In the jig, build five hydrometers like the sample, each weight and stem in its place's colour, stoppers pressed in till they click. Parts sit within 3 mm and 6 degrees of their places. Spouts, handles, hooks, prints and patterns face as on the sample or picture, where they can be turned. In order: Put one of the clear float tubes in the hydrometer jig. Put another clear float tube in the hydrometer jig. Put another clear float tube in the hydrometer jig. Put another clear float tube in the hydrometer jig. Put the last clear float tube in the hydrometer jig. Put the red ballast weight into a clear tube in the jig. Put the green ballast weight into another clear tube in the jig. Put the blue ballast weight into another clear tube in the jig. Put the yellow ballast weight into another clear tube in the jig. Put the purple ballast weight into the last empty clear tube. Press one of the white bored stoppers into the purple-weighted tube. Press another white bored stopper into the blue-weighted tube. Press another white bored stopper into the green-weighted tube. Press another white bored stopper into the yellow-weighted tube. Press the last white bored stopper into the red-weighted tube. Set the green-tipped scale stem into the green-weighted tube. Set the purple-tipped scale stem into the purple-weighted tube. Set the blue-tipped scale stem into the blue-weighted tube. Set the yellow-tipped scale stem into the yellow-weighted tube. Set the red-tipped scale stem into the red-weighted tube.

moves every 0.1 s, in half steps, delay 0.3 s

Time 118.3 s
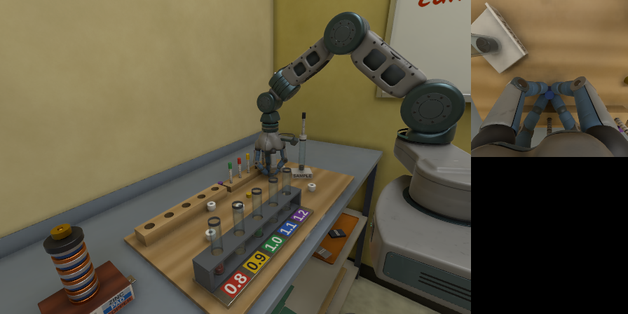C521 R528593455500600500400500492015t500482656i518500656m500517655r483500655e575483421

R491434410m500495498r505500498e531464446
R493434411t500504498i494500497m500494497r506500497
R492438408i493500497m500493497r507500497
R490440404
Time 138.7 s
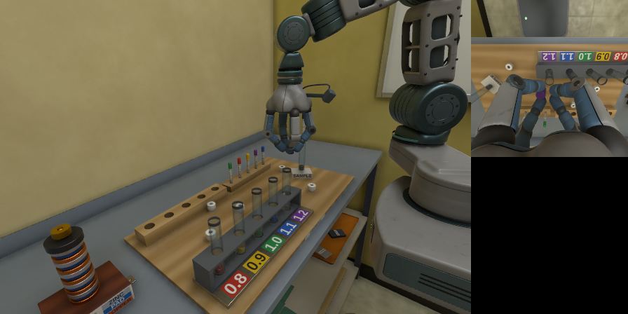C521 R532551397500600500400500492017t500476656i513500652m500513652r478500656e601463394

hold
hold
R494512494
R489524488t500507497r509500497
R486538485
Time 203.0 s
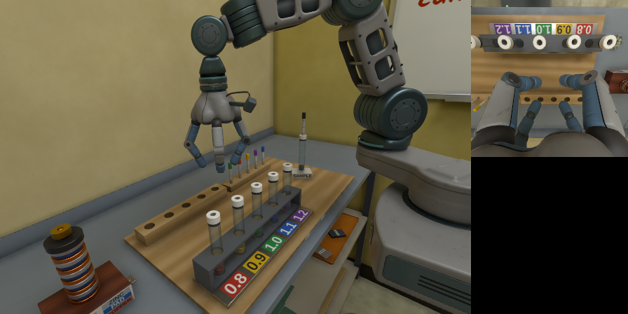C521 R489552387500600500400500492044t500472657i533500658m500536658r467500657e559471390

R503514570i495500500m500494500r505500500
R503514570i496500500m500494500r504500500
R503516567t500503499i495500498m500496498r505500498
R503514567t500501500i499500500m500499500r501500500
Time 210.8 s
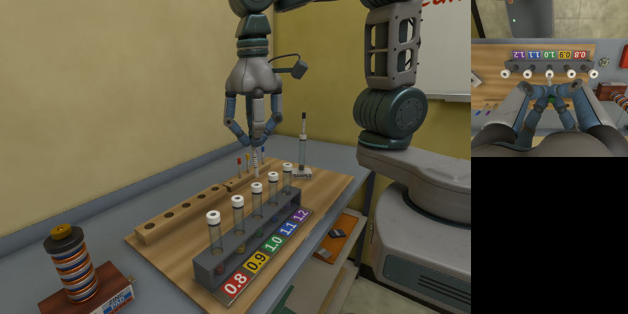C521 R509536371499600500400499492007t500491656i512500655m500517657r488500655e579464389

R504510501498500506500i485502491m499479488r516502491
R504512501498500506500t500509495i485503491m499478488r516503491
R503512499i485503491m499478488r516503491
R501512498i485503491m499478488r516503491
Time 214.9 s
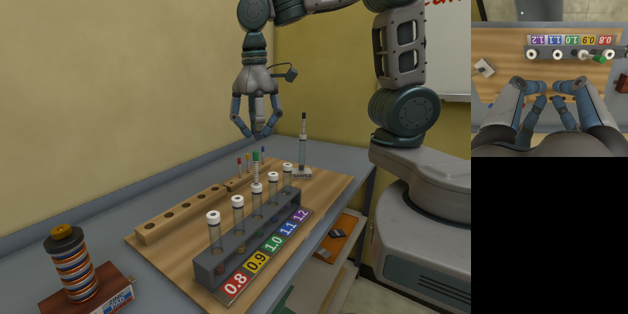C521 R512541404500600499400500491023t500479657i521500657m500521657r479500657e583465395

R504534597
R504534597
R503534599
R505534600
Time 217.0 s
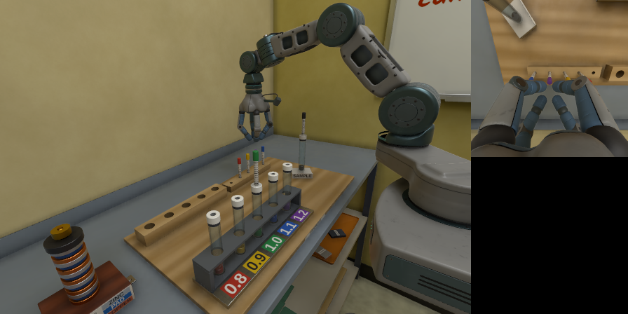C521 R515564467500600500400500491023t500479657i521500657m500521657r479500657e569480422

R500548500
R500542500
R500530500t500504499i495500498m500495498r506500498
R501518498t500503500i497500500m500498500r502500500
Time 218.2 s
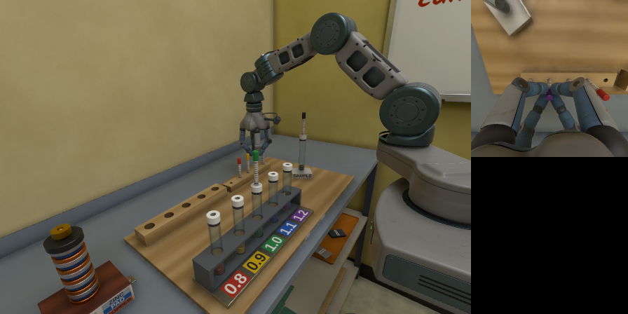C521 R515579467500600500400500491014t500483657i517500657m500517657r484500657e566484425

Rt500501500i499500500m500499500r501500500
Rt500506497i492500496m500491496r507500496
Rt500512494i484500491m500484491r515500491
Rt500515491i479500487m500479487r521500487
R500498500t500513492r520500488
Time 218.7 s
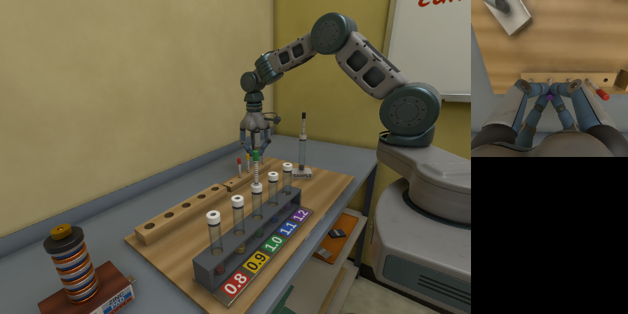C521 R515578467500600500400500491010t500486658i515500658m500515658r486500658e566484425

R500486500
R500472500
R500454500
R502440494
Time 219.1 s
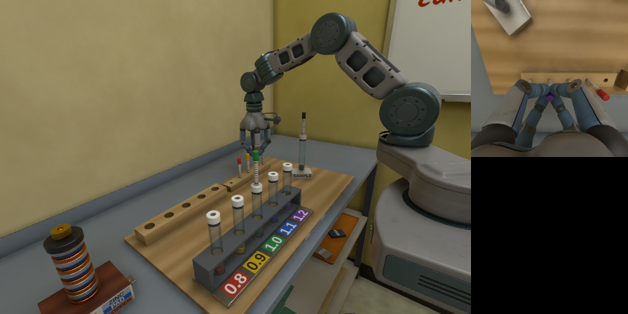C521 R515578467500600500400500491007t500488657i513500657m500513657r487500657e566484425

R508438467
R515440435
R521442420
R521442415
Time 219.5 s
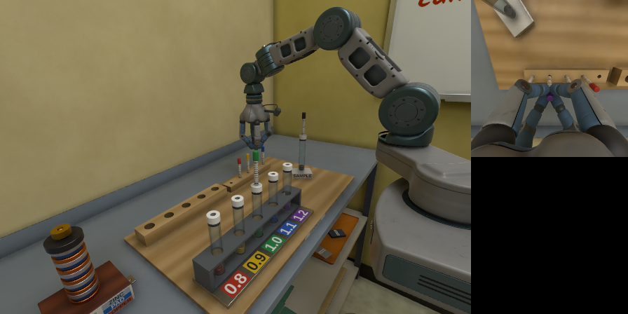C521 R516566464500600500400500491007t500487656i513500657m500513657r487500657e570479421

R521442415
R521442415
R521442415
R521442415
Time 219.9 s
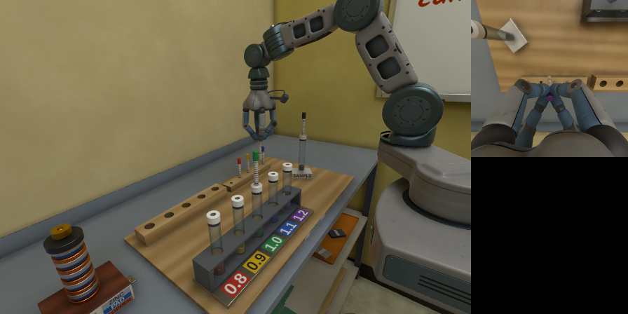C521 R520555449500600501400500491007t500487656i513500657m500513657r487500657e579470409

R519444414
R521448412
R522458406
R525470403
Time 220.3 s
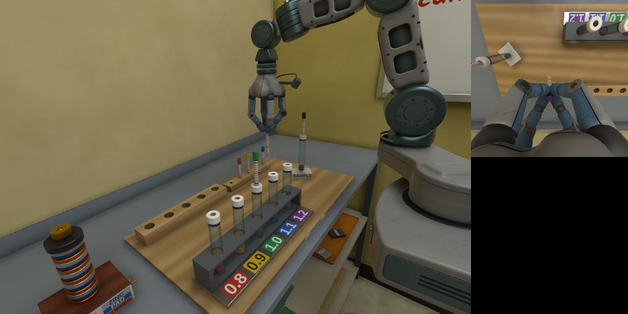C521 R525541429500600501400500492007t500488656i513500657m500513657r487500657e590464400

R523484402
R521496408
R517502429
R511506452
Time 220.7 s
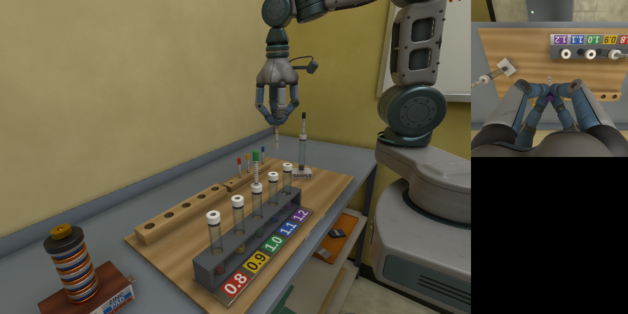C521 R529535411499600501400500492007t500488656i513500657m500513657r487500657e600463394

R505506475
hold
hold
hold
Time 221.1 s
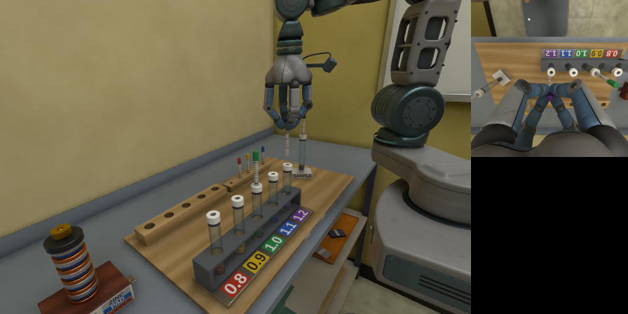C521 R532535398500600501400500491007t500488656i513500657m500513657r487500657e604463393

hold
hold
hold
R500502500
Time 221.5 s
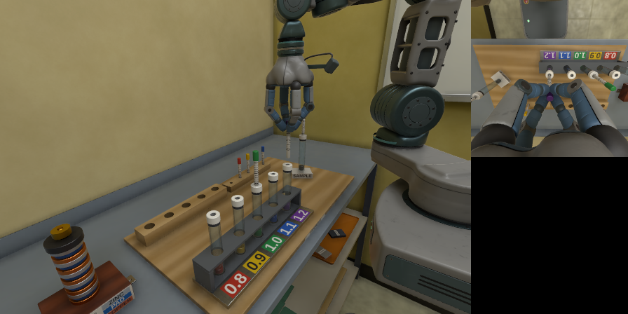C521 R532536397500600500400500491007t500488656i513500657m500513657r487500657e604463393

R500506500
R500510500499500502500
R500512500
R502512501501500503500
R502512501
R500510500
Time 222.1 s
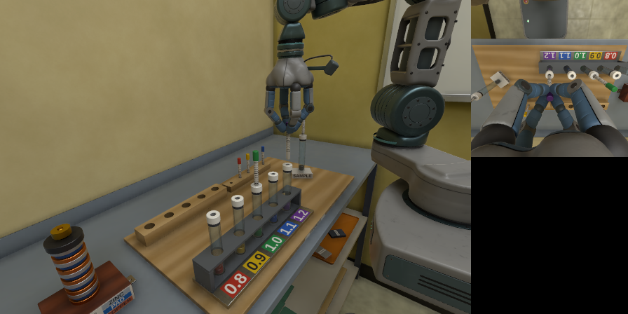C521 R532537397499600499400499492007t500488656i513500657m500513657r487500657e604463393

R500510500
R500512500
R500512500t500512494
R500512500
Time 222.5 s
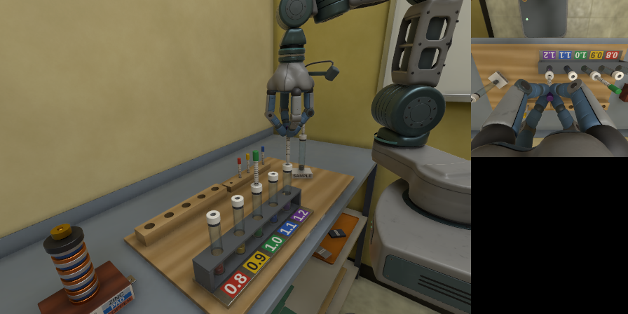C521 R532539397499600500400499491007t500488656i513500657m500513657r487500657e604463393

R500512500
R500512500
R500512500
R500514500
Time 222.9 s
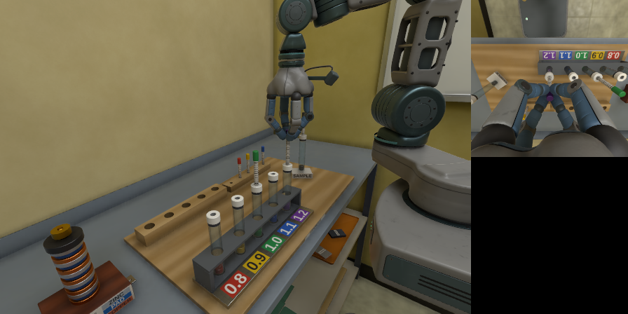C521 R532542397499600500400499491007t500487657i513500657m500513657r487500657e604463393

R502514501
R500512500
R500508500
hold
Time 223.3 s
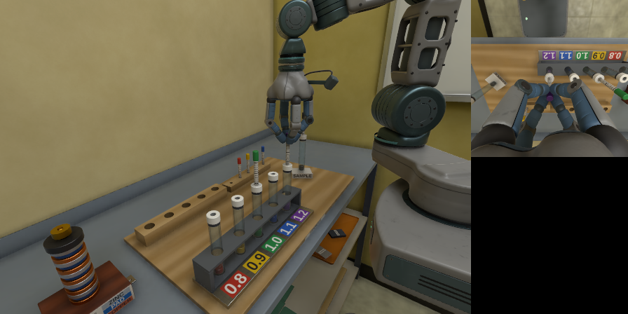C521 R532544397499600500400499491007t500487657i513500657m500513657r487500657e603463393

hold
R502504501t500508496i486499493m500486493r514499492
R500502500t500502499i496500498m500496498r504500498
R500500500t500499500i501500500m500501500r499500500
Rt500497500i503500500m500503500r497500500
Rt500496500i504500500m500504500r496500500
hold
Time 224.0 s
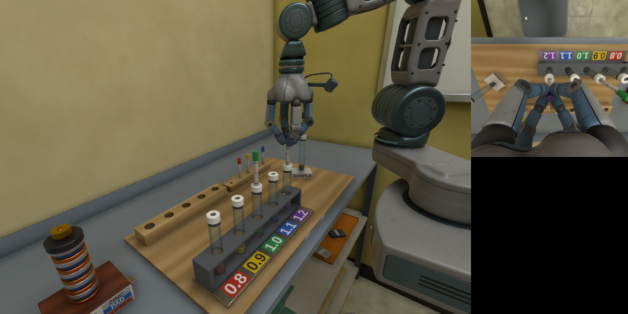C521 R532545397498600500400498491009t500486657i515500657m500515657r486500657e603463393

Rt500497500r497500500
Rt500498500i502500500
Rt500497500i502500500m500502500r497500500
R500492500i502500500m500502500
R500482500499500497500m500502500
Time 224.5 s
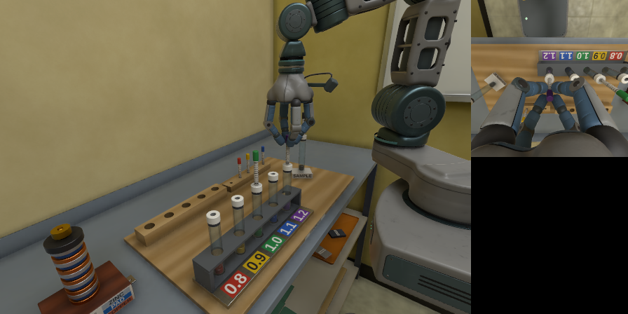C521 R532545397499600500400499491018t500482657i518500657m500518657r482500657e603463393

R500468500i501500500
R498458506
R495454533
R493458563
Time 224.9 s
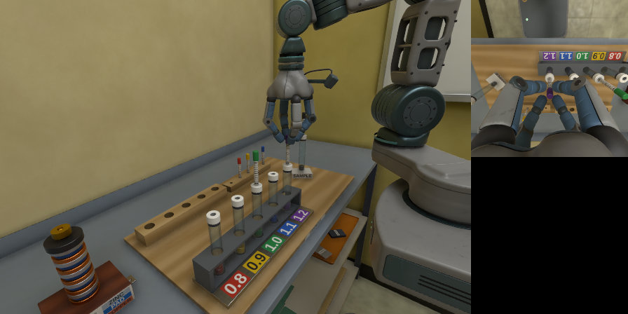C521 R532541397500600500400500492022t500479657i520500657m500520657r480500657e603463393

R490484590
R487512605e467504521
R487528609e461508529
R487534609e459512532
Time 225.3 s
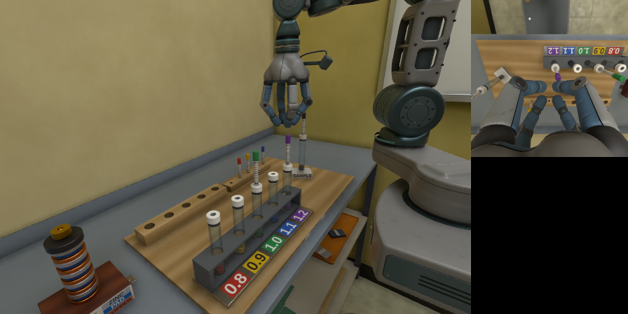C521 R531533409500600499400500491022t500479657i521500657m500521657r480500657e601463394

R486538606e456514536
R487542605e456518543
R490546604
R488550603
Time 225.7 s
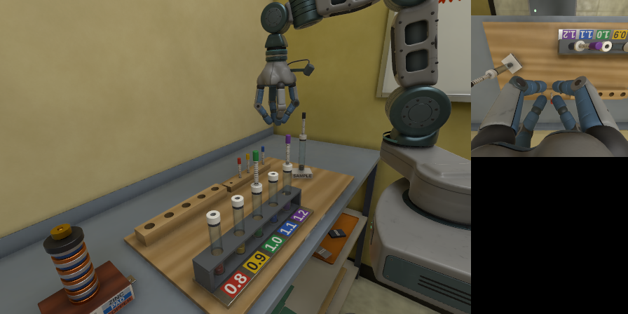C521 R528540432500600499400500491022t500479657i521500657m500521657r480500657e592465401

R485554601
R486556599
R487556598
R488552593
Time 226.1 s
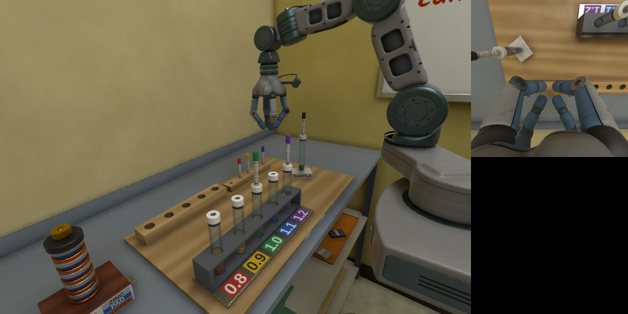C521 R526550454500600499400500491022t500479657i521500657m500521657r480500657e582471413

R490542573
R492528548
R496514524
hold
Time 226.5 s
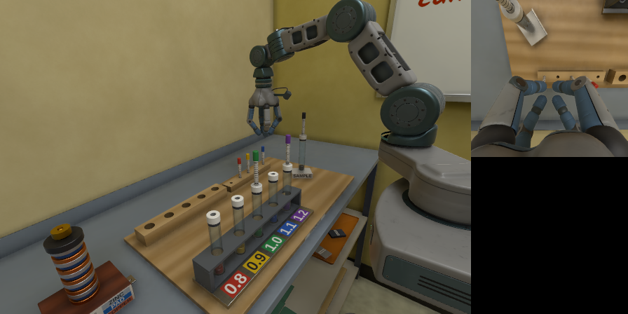C521 R524561473500600498400500491022t500479657i521500657m500521657r480500657e574479425

hold
hold
hold
hold
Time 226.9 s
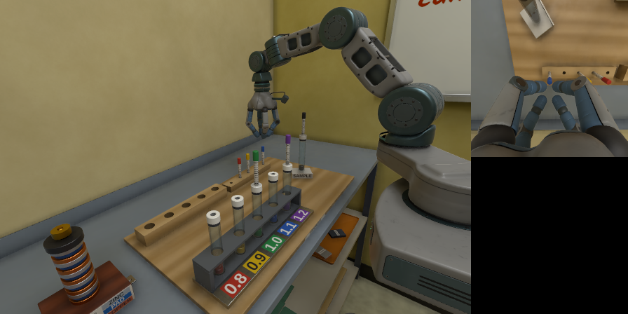C521 R523563477500600499400500491022t500479657i521500657m500521657r480500657e573481426

hold
R500516500
R500532500
R500546500
R498552499
R498548499
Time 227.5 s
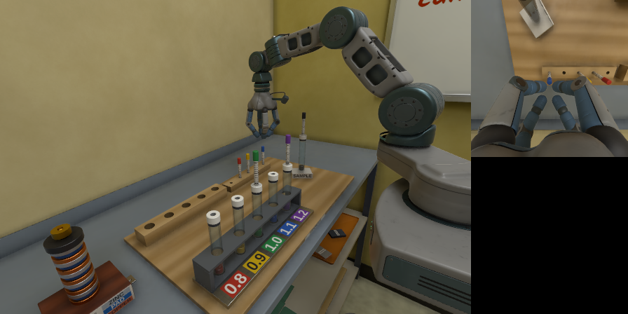C521 R523565476500600500400500491022t500479657i521500657m500521657r480500657e572482427

R500540500
R502530501t500503499i494500498m500494498r505500498
R500520500t500502500i498500500m500498500r502500500
Rt500504498i493500497m500493497r507500497
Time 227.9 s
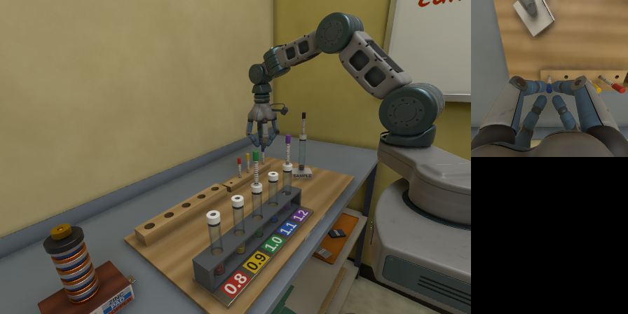C521 R523575476500600499400500491022t500479657i521500657m500521657r480500657e570485429

R500502500t500500501i501500501m500501501r500500501
Rt500503499i495500498m500494498r505500498
Rt500507497i489500495m500489495r510500495
Rt500501500i499500500m500499500r501500500
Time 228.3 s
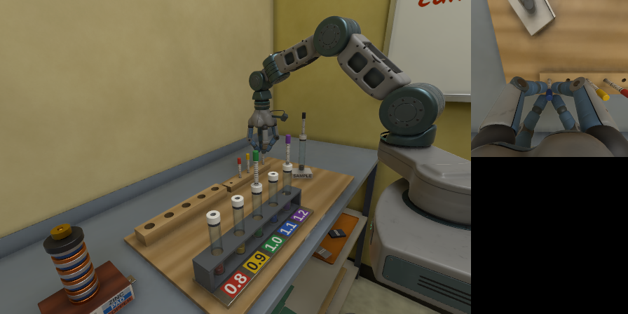C521 R523579476500600500400500491015t500482656i516500656m500516656r484500656e570485429

Rt500502499i495500498m500495498r505500498
Rt500507496i487500493m500488493r513500493
Rt500510494i483500490m500484490r517500490
R500498500m500485491r516500491
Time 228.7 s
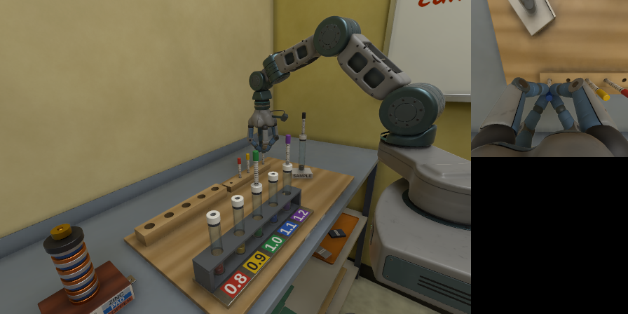C521 R523579477500600500400500491011t500484656i515500656m500514656r485500656e570485429

R500486500
R500472500t500508496
R500454500
R500442493
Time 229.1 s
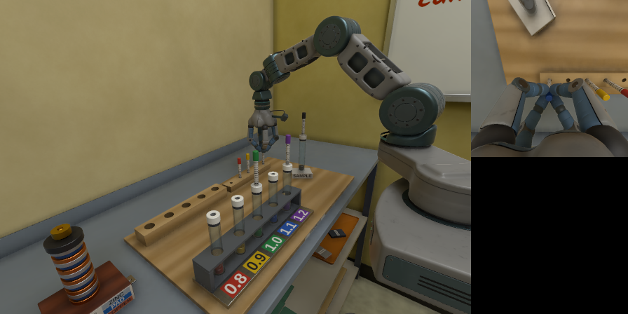C521 R523578477500600500400500491007t500486655i513500655m500512655r487500655e570485429

R499440458e520472470
R498446421
R498446402
R498448400
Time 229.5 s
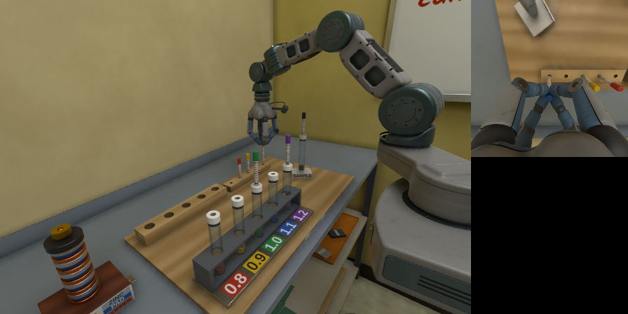C521 R523567473500600500400500491007t500486655i513500655m500512655r487500655e573480425

R497450401
R498448400
R498448400
R498448400
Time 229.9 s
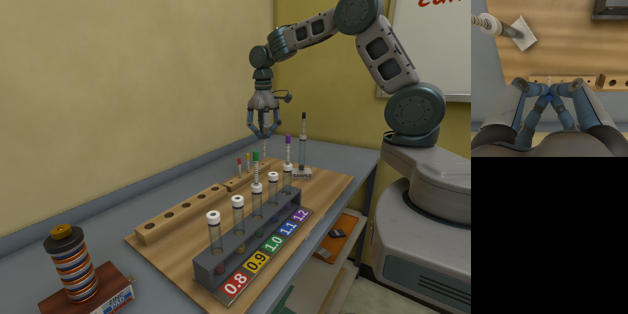C521 R523557455499600500400499491007t500486655i513500655m500512655r487500655e580471412

R497448401
R498448400
R497452397
R496458396
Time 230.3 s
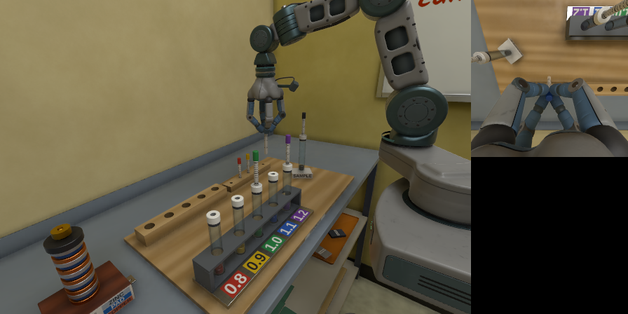C521 R522545434499600500400499491007t500486655i513500655m500512655r487500655e587466402

R495468393
R496480391
R497494390
R497502394
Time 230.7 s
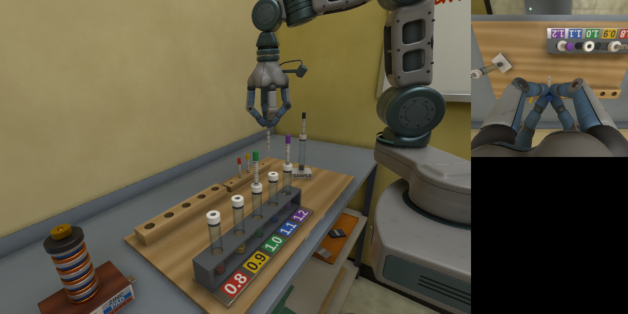C521 R521535409499600500400499492007t500486655i513500655m500512655r487500655e592463395

R496506417
R496508445
R499506473
hold
